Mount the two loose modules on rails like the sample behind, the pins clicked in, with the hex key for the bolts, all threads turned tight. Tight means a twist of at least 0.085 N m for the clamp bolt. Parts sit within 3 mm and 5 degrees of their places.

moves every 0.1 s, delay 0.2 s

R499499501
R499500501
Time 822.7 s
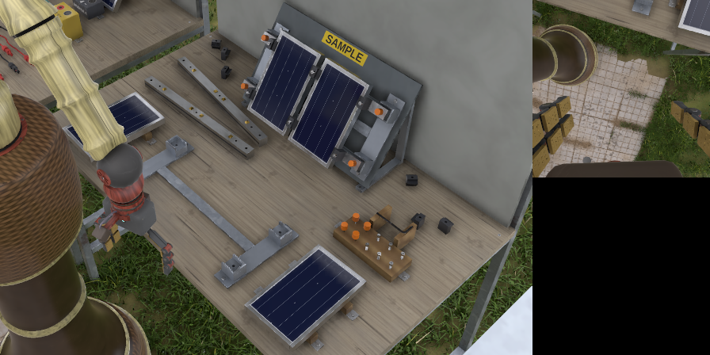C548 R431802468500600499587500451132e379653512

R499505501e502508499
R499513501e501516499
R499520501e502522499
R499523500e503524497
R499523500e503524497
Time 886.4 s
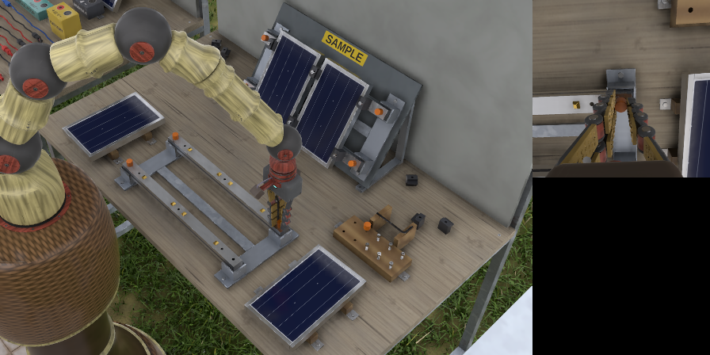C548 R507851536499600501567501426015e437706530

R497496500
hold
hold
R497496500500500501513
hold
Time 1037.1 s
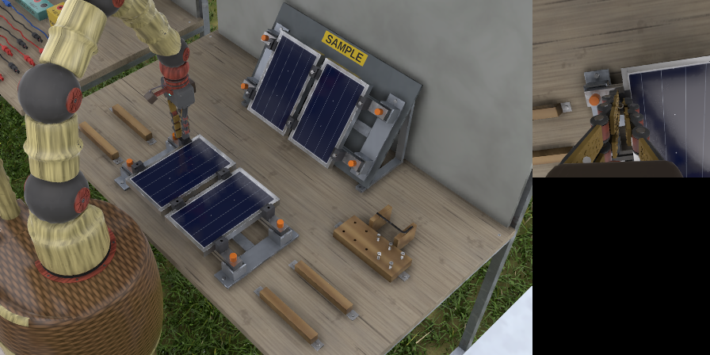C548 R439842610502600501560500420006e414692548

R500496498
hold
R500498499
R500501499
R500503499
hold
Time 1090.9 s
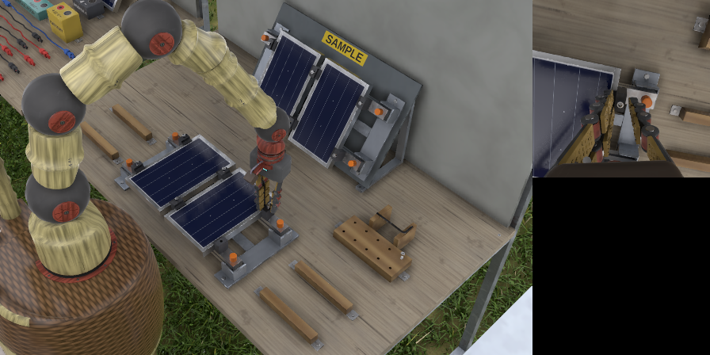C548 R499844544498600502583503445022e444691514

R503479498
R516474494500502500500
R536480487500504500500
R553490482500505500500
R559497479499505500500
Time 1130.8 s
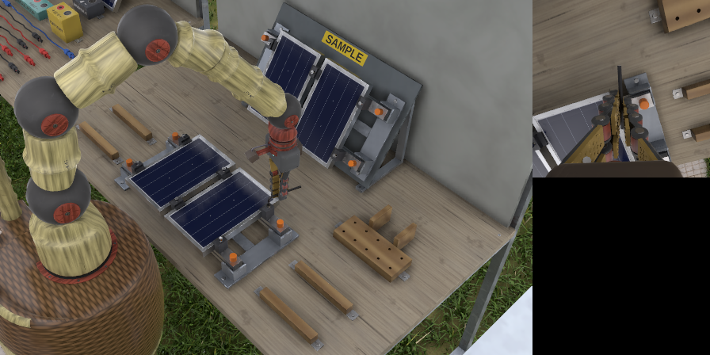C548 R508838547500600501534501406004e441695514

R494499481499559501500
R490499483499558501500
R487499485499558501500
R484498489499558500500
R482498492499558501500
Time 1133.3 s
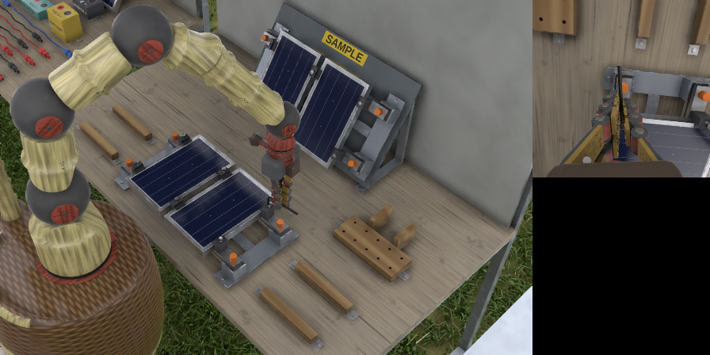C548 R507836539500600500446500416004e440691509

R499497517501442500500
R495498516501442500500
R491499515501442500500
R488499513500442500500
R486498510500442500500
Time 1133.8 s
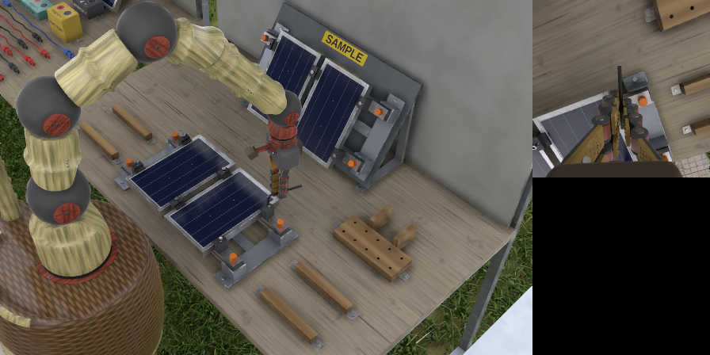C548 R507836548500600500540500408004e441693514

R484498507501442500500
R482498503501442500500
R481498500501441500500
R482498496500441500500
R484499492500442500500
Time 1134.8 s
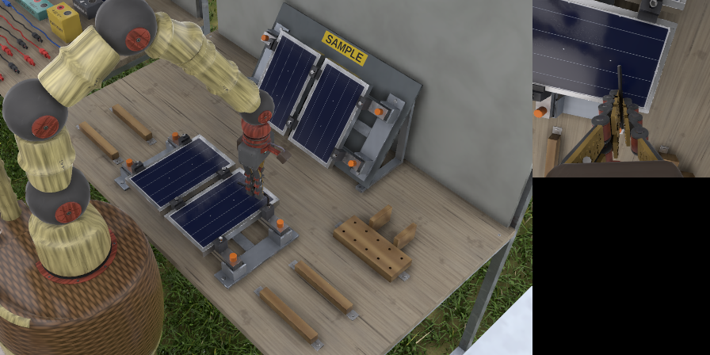C548 R491837548500600500545500589004e433689513

R500501499500499500500
R500501500500504500500
R500502500500504500500
R499501499500503500500
hold
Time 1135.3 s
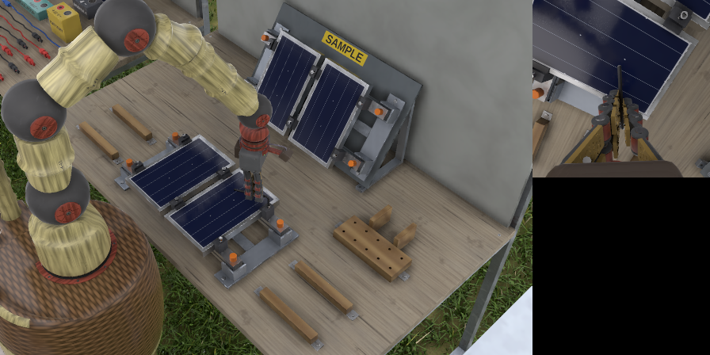C548 R491838547500600500530500595004e433689513

hold
R501499503500515500500
R503499508500531500500
R507499510500544500500
R511499511500553500500
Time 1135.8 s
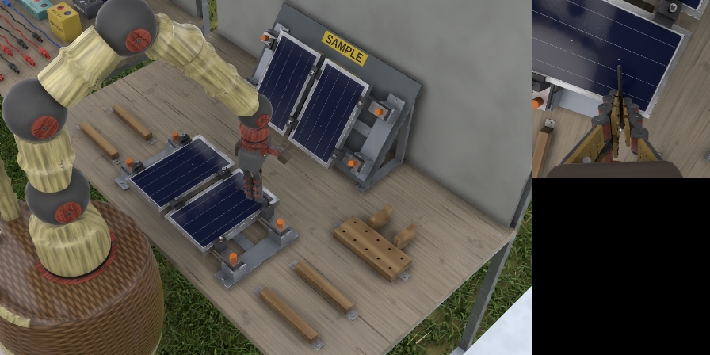C548 R491838548500600500546500589004e433689513

R515499509500558500500
R517499505500558500500
R517499501501558499500
R517499497500558499500
R516499493500558499500
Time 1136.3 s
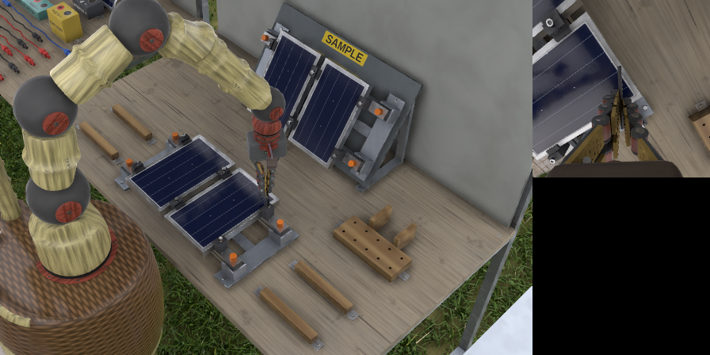C548 R498838553499600499600501508004e438692517

R515499489500559499500
R512499486499559499500
R509499484499558500500
R505499482499558500500
R502499480499558500500
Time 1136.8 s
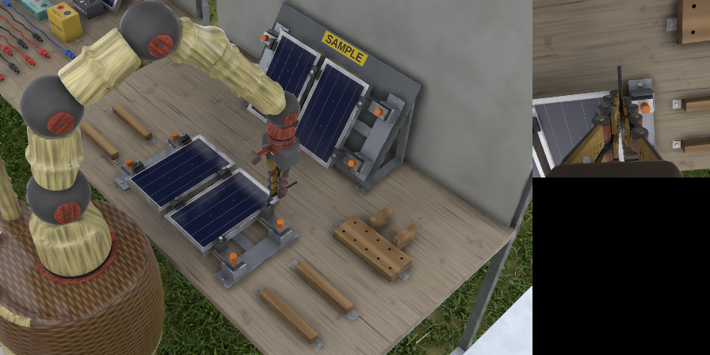C548 R507838549500600500552500415004e443693515

R497499481499558500500
R494499482499558500500
R490499483499558500500
R487499485499558501500
R484499489499558501500
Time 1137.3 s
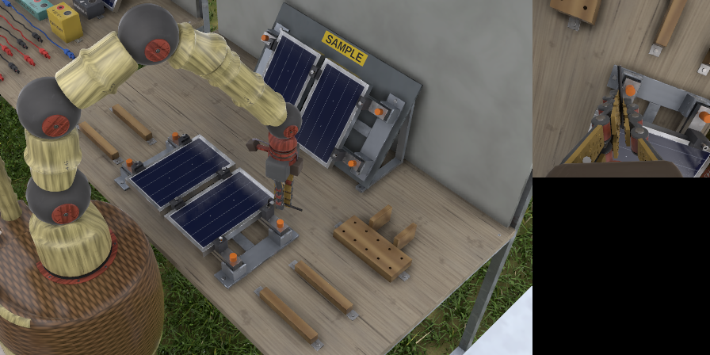C548 R507839540500600501448501414004e443692511

R483499492499558501500
R481499496499558501500
R481499499499558501500
R482499504499558501500
R483499506499556501500
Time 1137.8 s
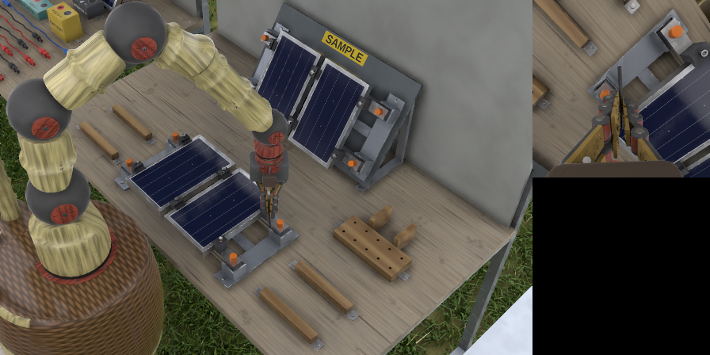C548 R498839535501600501400501507004e438689508

R487499507499546501500
R492498506500533501500
R496497502500514501500
R500496498501496501500
R504495494501479501500
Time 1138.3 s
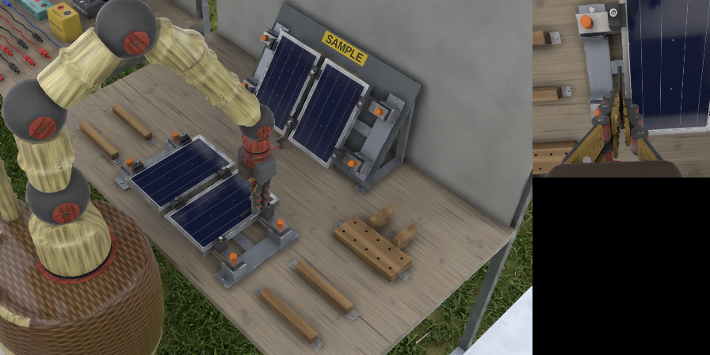C548 R492839539500600500437501577004e434688509

R507494492500466500500
R511495492500454499500
R515496493500446500500
R517498497500443500500
R518499500501442500500
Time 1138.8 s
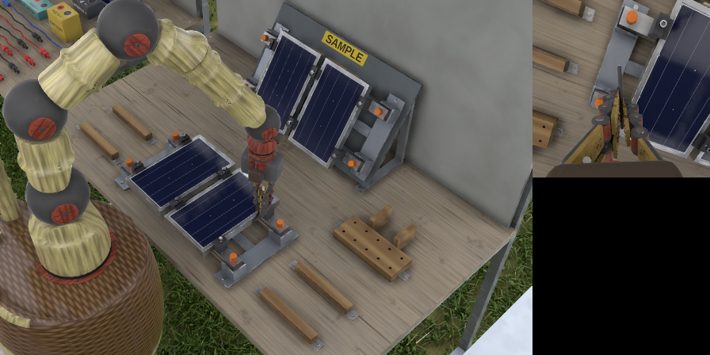C548 R496837536500600500405500530004e435687508

R517498504501442500500
R515498508501442499500
R512498511500441499500
R509498513500441499500
R506498515501442500500
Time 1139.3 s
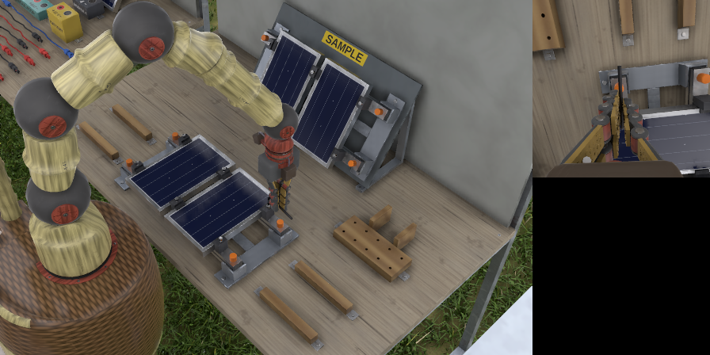C548 R506837538500600500429500430004e441690509

R503498517501442500500
R499499517501442500500
R495498517501442500500
R491498516501442500500
R488498513501442499500
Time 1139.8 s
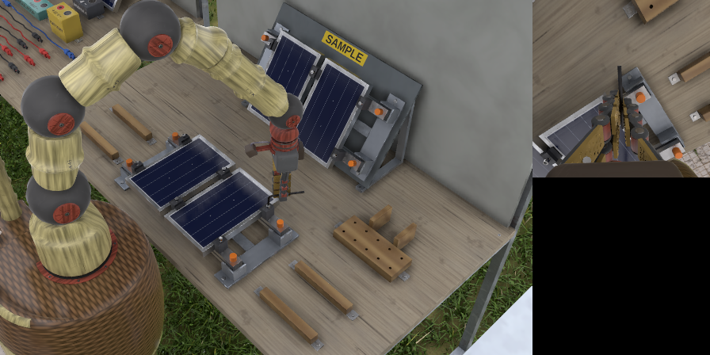C548 R508837547500600500530500405004e443692514

R485499510501442500500
R483499507500442500500
R482498503500442500500
R482498500501442500500
R483498496501442500500
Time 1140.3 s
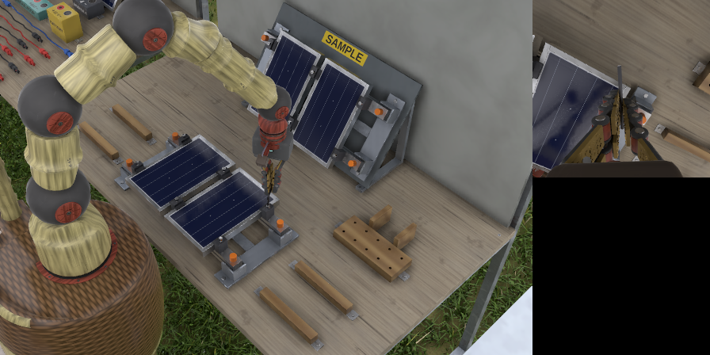C548 R502837553500600500596500472004e440691517

R483499492500441500500
R485500488500441500500
R488500486500444500500
R492500488500455501500
R496500491500469501500
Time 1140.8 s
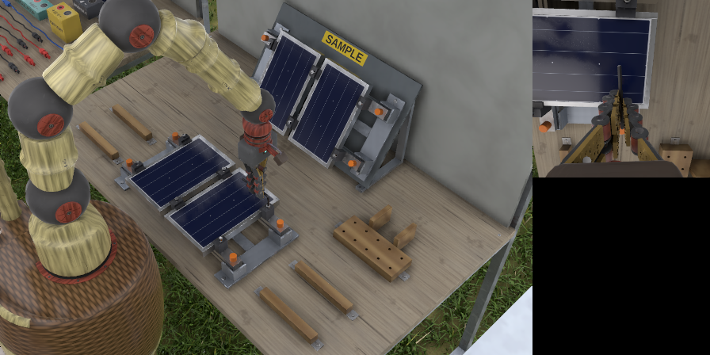C548 R492837550500600500561500580004e434688515

R499501495500486500500
R500501499500499500500
R499501500500504500500
R499502501500504500500
R499502500500503500500
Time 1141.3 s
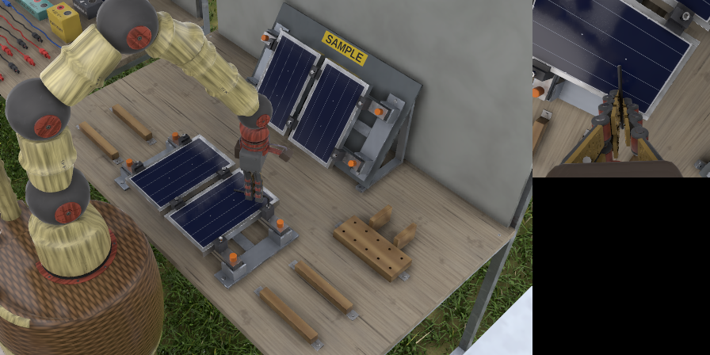C548 R491838547500600500529500596004e434688513

hold
hold
R501499503500515500500
R503499507500531500500
R507499510500544500500
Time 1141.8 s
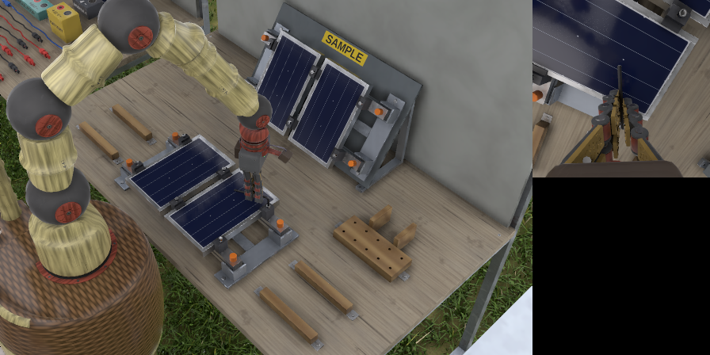C548 R491839548500600500534500594004e434688514

R511499511500553500500
R515499508500558500500
R517499505501558500500
R517499501500558499500
R517499497500558499500
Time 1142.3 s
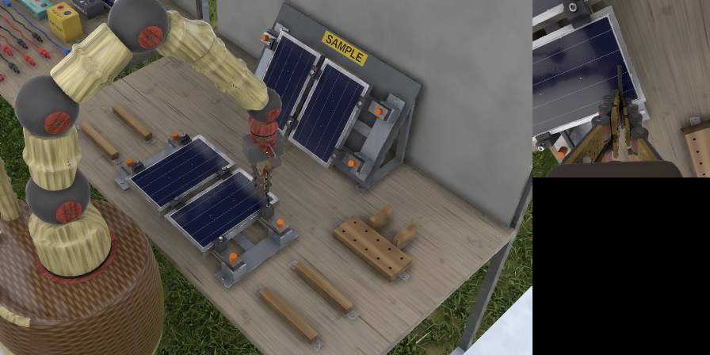C548 R497839553499600499596501529004e438690517

R516499492500558499500
R515499489500559499500
R512499486499559500500
R509499483499558500500
R505499481499558500500
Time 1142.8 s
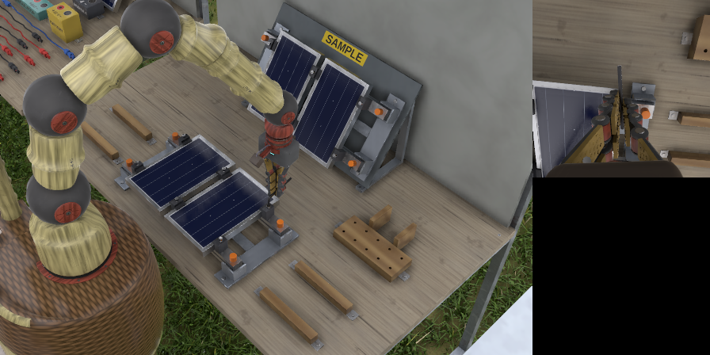C548 R505839551500600501577501437004e443692516

R502499480498558500500
R497499481498558500500
R494499481499558500500
R490499483499558500500
R487499485499558501500
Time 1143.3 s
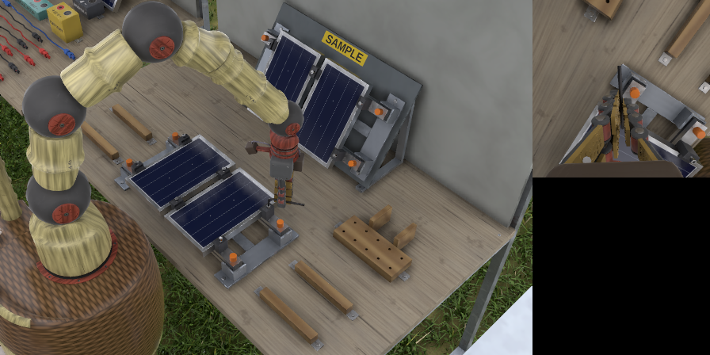C548 R508839542500600501479500402004e444692512

R484499489499558501500
R483499492499558501500
R481498496498558501500
R481498499499558501500
R482499503499558501500
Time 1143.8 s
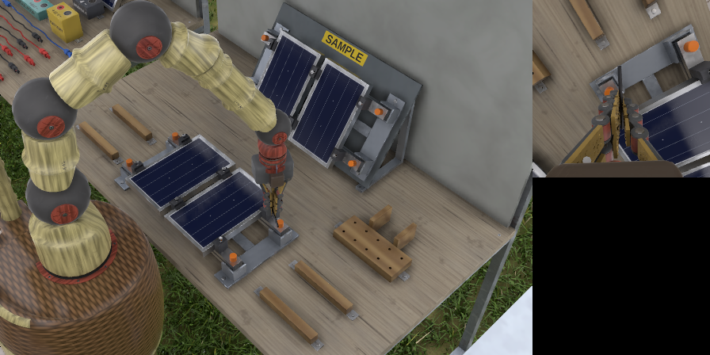C548 R500839535500600501401500485004e440689509

R483499506499556501500
R487499507499546501500
R491499506500533501500
R496497502500514501500
R500496497500496501500
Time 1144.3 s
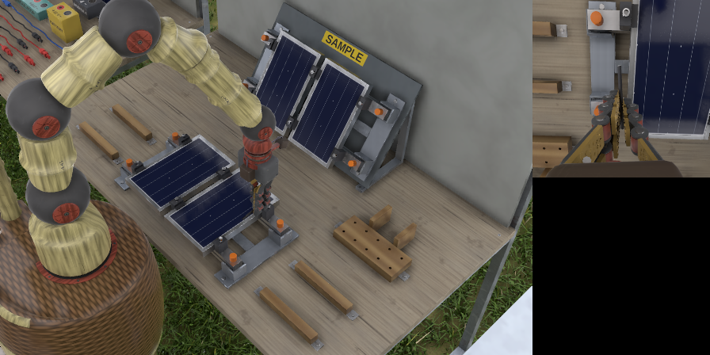C548 R493839538501600500431501573004e435687510

R503495494501479500500
R507494492501466500500
R511495491500454500500
R516497493500446500500
R518498497500442500500
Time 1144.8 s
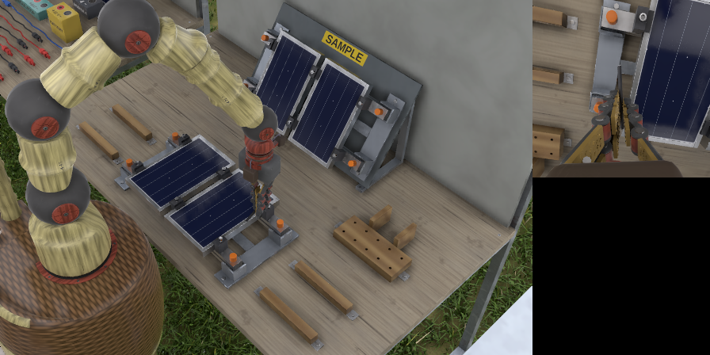C548 R494837536500600501413500549004e435686509

R519498501500442499500
R516498504500442499500
R514498507501442500500
R512498511501442500500
R510498514501442499500
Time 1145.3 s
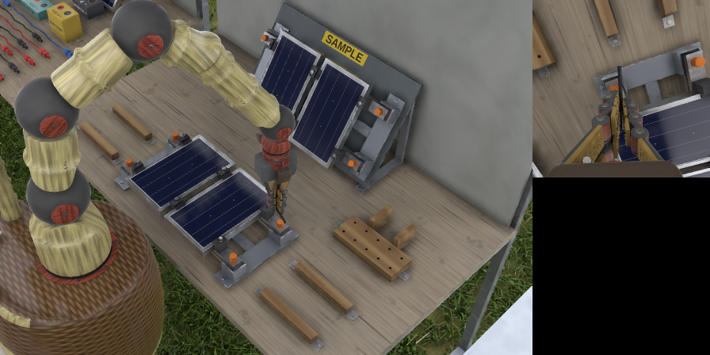C548 R504837537500600500416500446004e440689509

R506499516500441499500
R503498517500442500500
R498498517501442500500
R495498517501442500500
R491498515501442500500
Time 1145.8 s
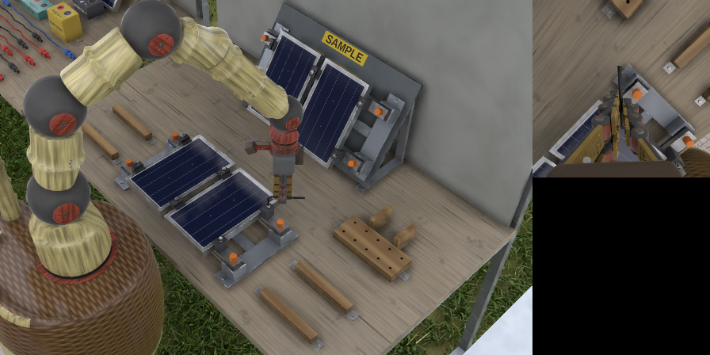C548 R508837545500600500509500400004e444691513

R488498513501442500500
R485499510501442500500
R484499508500442500500
R483498504500441500500
R481498500501441500500
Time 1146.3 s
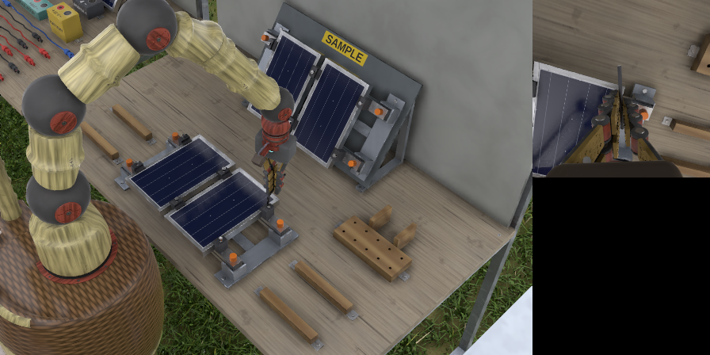C548 R503837552500600500588500452004e441691517

R481498495501442500500
R483498492501442500500
R486499489500442500500
R488501486500444501500
R492501487500455500500
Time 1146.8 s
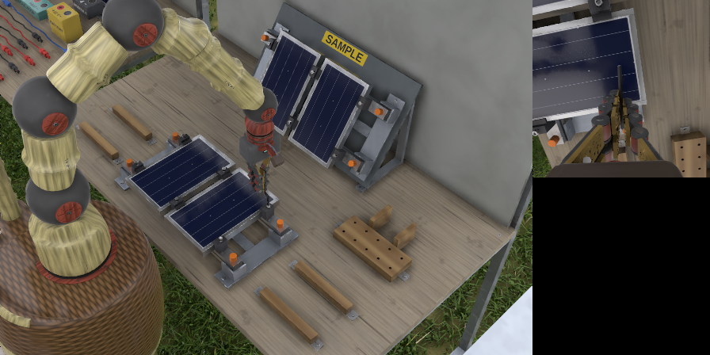C548 R493837551500600501576499565004e436688516

R496501490500469500500
R499500495
R500501499500498500500
R500501501500503500500
R499502501500505500500
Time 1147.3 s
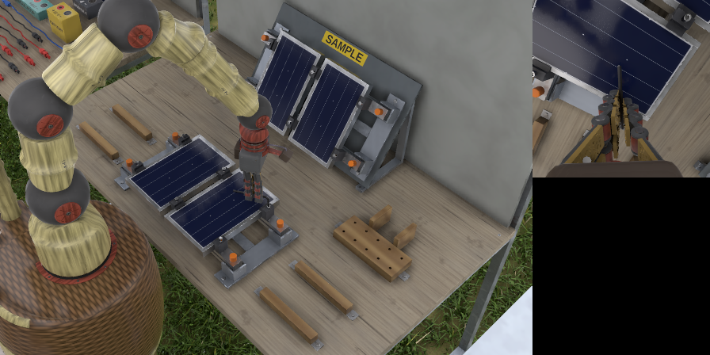C548 R490838547500600500527500596004e434687513

hold
R499502499
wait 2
R499498499
R499494499500499501500
R499490496500489501500
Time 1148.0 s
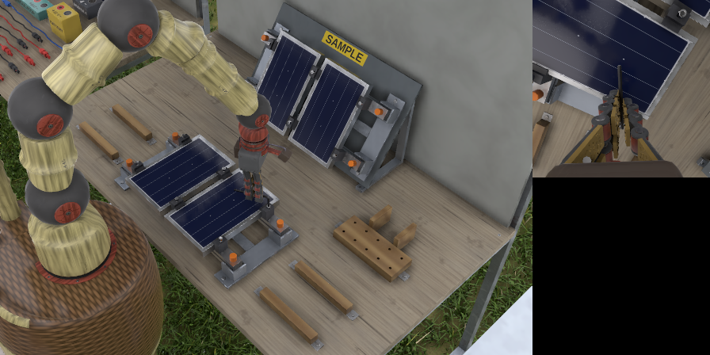C548 R491838547501600500531500595004e434687514

R498489492501478500500
R497491490501474500500
R498493491500475500500
R500496495500484500500
hold
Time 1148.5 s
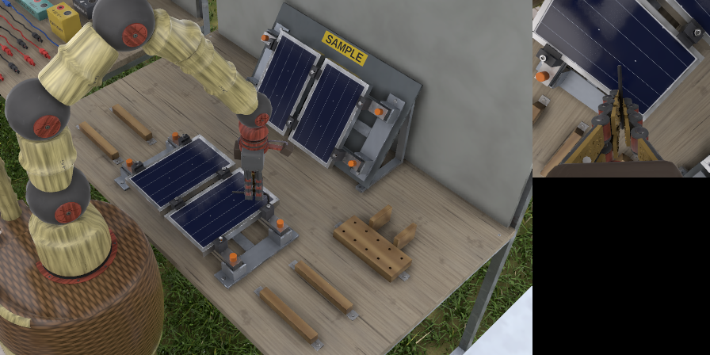C548 R490835545500600501505499600004e432685511

hold
hold
R499502499
R499507499
R500508499
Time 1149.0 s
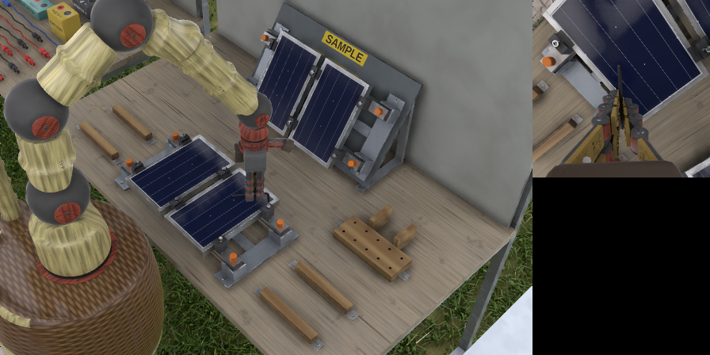C548 R490834544500600500491500600004e432685511

R500506499
R500503499
R499502499
hold
hold
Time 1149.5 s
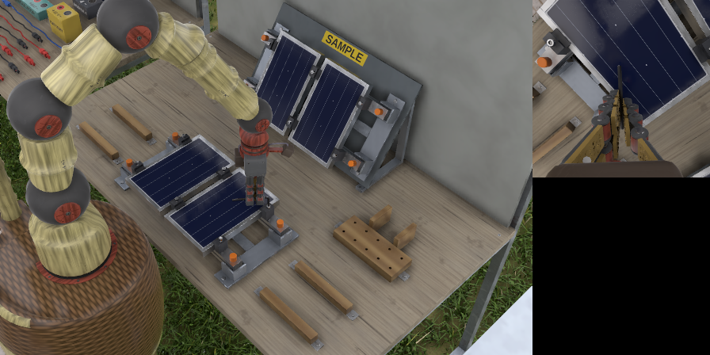C548 R490838544500600500491500600004e434687512

R499499499
R499497500500501500500e499503500
R499496502500509500500
R499497505500518500500
R500498507500522500500
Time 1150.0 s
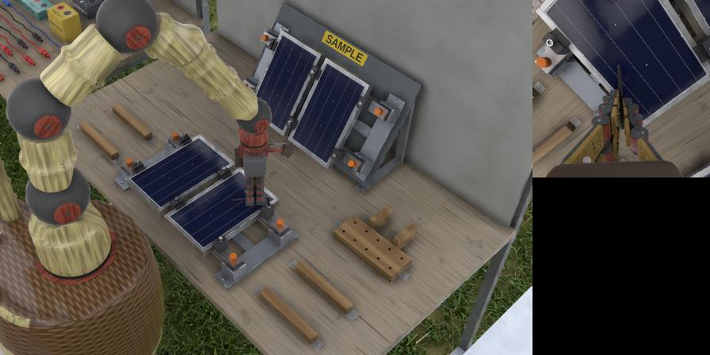C548 R490838544500600500492500600004e434687512

R500500506500522500500
R501500504500515500500
R500500501500508500500
R499501500500504500500
R499501500500504500500
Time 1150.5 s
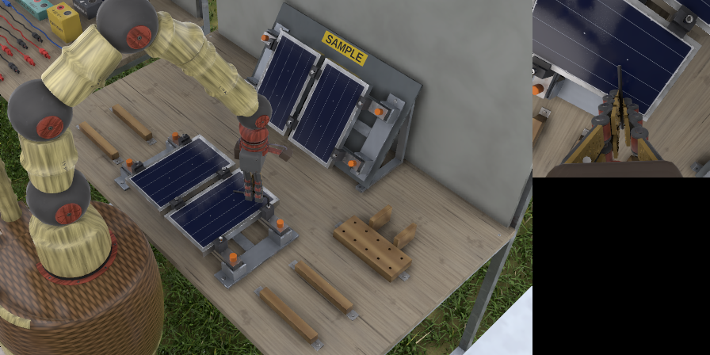C548 R491838547500600500525500597004e434688513

R500501499
hold
hold
hold
hold
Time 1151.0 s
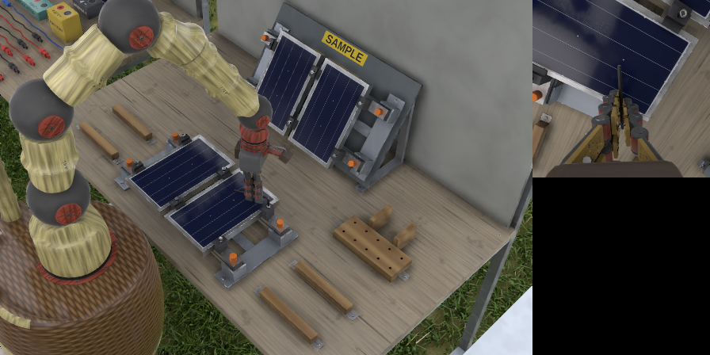C548 R491839547500600500531500595004e435688514

R501499503500515500500
R503499508500531500500
R507499511500544500500
R511499511500554500500
R515499509500558500500
R516499505500558499500
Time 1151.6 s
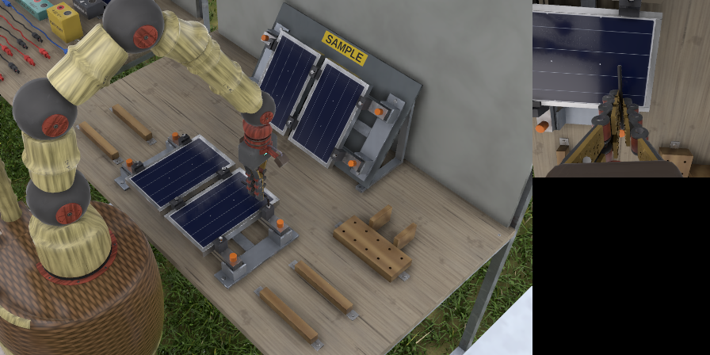C548 R493839551500600500574500567004e436689516

R517499501500559499500
R517499497500559499500
R517499492500559499500
R515499489500558499500
R512499485500558499500
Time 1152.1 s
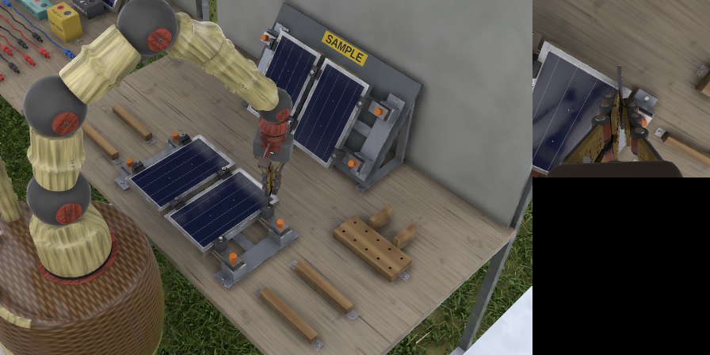C548 R503839553499600500593501464004e442692518

R509499483499559500500
R505499481499559500500
R501499481499558500500
R496499481499558500500
R493499481499558501500
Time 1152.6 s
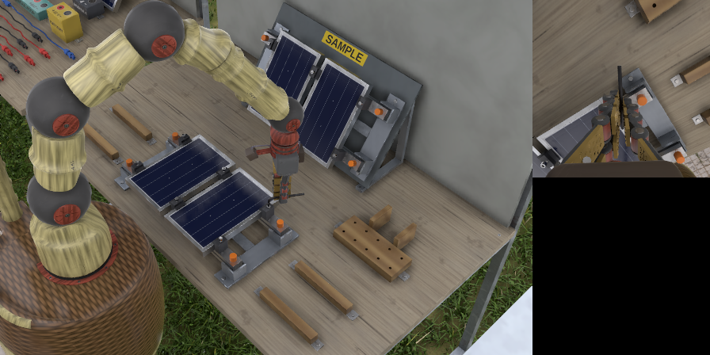C548 R508839546500600501521501402004e445693514

R489499483498558501500
R486499486498559501500
R483499489499559500500
R482499493499557501500
R482499496499552501500
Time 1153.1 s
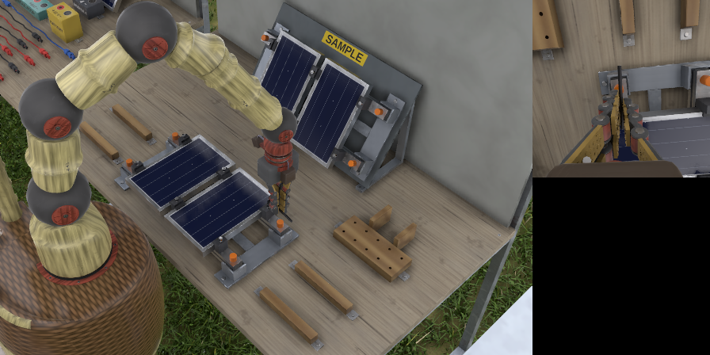C548 R504839537500600501416501446004e442690510

R484499499500546501500
R486499501500539501500
R489499502500532501500
R491499502500525501500
R493499502501518501500
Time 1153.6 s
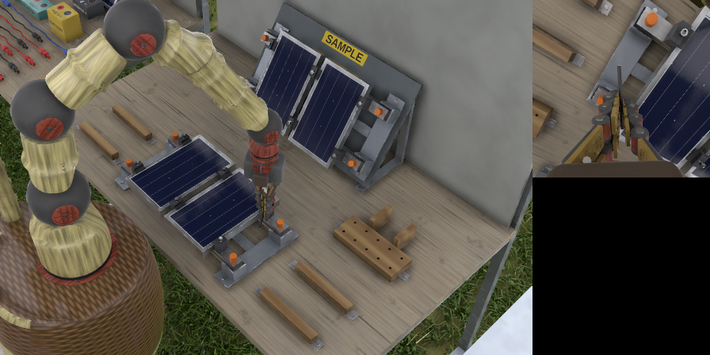C548 R497839536501600500404501528004e437688509

R495499501501510501500
hold
R498499500
hold
R498499500500500500500
R500499498500495500500
